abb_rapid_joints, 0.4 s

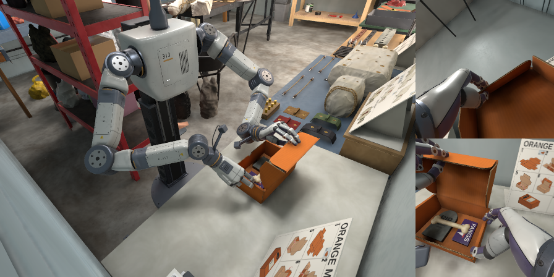R joints 39 40 -55 107 38 -54 68, 551 -78 870, -2 51 -86, 100 -1 -2, 72, tips 23 4 124, 25 92 125, 6 92 125, -10 41 65, -21 39 58. L joints 49 28 -87 90 -70 -77 115, 649 80 983, 99 0 -17, -17 -1 -99, 3, tips 16 -51 120, 26 -69 129, 7 -69 129, -10 -42 56, -22 -42 51. Torso joints 707. Base. Camera 901 -546 1555, -57 51 -65, 70 72 -5
T_ROB_R: MoveAbsJ [38.7,40.5,-55.2,107.2,38.1,-54.0,68.1], vmax, fine, tool0;
T_ROB_R: g_MoveTo 72.4;
T_ROB_R: Set_thumb [22.6,4.5,124.1];
T_ROB_R: Set_index [24.7,92.3,124.9];
T_ROB_R: Set_middle [6.3,91.5,125.2];
T_ROB_R: Set_ring [-9.7,40.5,64.7];
T_ROB_R: Set_little [-21.2,39.3,58.3];
T_ROB_L: MoveAbsJ [49.1,28.0,-86.6,90.4,-69.7,-77.1,114.8], vmax, fine, tool0;
T_ROB_L: g_MoveTo 3.1;
T_ROB_L: Set_thumb [16.0,-50.8,120.3];
T_ROB_L: Set_index [25.8,-68.7,129.1];
T_ROB_L: Set_middle [7.3,-68.9,129.5];
T_ROB_L: Set_ring [-9.7,-41.9,55.8];
T_ROB_L: Set_little [-21.8,-41.7,50.7];
Set_torso [707.3];
Set_base [0.0,0.0,0.0];

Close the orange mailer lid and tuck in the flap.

T_ROB_R: MoveAbsJ [38.4,39.9,-55.9,106.0,37.9,-53.9,67.6], vmax, fine, tool0;
T_ROB_R: g_MoveTo 73.7;
T_ROB_R: Set_thumb [15.5,2.9,124.1];
T_ROB_R: Set_index [23.4,91.6,125.1];
T_ROB_R: Set_middle [6.3,90.9,125.2];
T_ROB_R: Set_ring [-9.8,40.5,64.8];
T_ROB_R: Set_little [-20.6,39.3,57.8];
T_ROB_L: MoveAbsJ [50.0,31.3,-83.7,101.4,-58.7,-75.1,104.4], vmax, fine, tool0;
T_ROB_L: g_MoveTo 50.0;
T_ROB_L: Set_thumb [14.8,-15.7,123.9];
T_ROB_L: Set_index [23.2,-86.0,124.3];
T_ROB_L: Set_middle [6.1,-87.5,124.5];
T_ROB_L: Set_ring [-9.7,-40.4,61.6];
T_ROB_L: Set_little [-21.4,-40.1,55.3];
Set_torso [706.5];
